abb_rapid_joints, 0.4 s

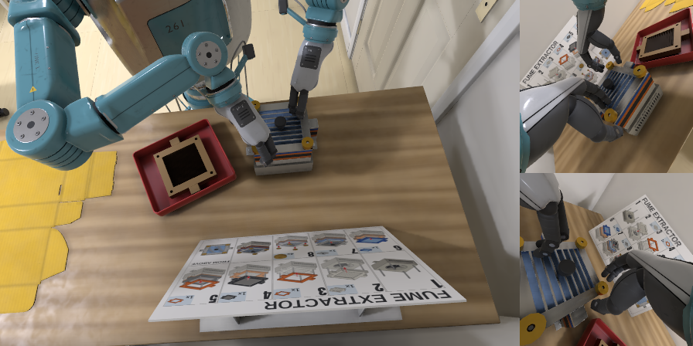R joints 97 25 -85 116 -129 94 -92, 504 -52 128, -1 -1 -100, 100 1 -1, 49, tips 14 15 124, 24 79 125, 7 79 125. L joints 81 46 -67 123 68 -71 24, 466 96 128, 0 0 -100, -63 77 0, 51, tips 16 -14 124, 24 -79 125, 6 -79 125. Torso joints 228. Base. Camera 778 -172 705, -35 14 -92, 56 82 -9
T_ROB_R: MoveAbsJ [97.0,25.5,-85.5,116.4,-129.2,93.8,-92.4], vmax, fine, tool0;
T_ROB_R: g_MoveTo 49.2;
T_ROB_R: Set_thumb [14.2,14.9,124.1];
T_ROB_R: Set_index [23.9,78.9,125.2];
T_ROB_R: Set_middle [7.1,79.2,125.1];
T_ROB_L: MoveAbsJ [81.1,45.8,-66.6,123.4,68.4,-70.5,23.8], vmax, fine, tool0;
T_ROB_L: g_MoveTo 50.5;
T_ROB_L: Set_thumb [16.2,-13.7,124.0];
T_ROB_L: Set_index [23.6,-78.9,125.2];
T_ROB_L: Set_middle [6.0,-79.4,125.1];
Set_torso [227.5];
Set_base [0.0,0.0,0.0];

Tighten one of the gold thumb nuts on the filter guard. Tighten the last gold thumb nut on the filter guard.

T_ROB_R: MoveAbsJ [98.5,25.4,-84.1,116.3,-127.2,94.8,-93.0], vmax, fine, tool0;
T_ROB_R: g_MoveTo 50.2;
T_ROB_R: Set_thumb [14.4,14.1,124.1];
T_ROB_R: Set_index [24.2,78.9,125.1];
T_ROB_R: Set_middle [7.5,79.3,124.9];
T_ROB_L: MoveAbsJ [82.5,45.6,-65.7,123.4,70.1,-71.8,24.0], vmax, fine, tool0;
T_ROB_L: Set_thumb [16.0,-13.5,124.0];
T_ROB_L: Set_index [23.7,-79.7,125.5];
T_ROB_L: Set_middle [5.9,-79.4,125.0];
Set_base [0.0,0.1,0.0];
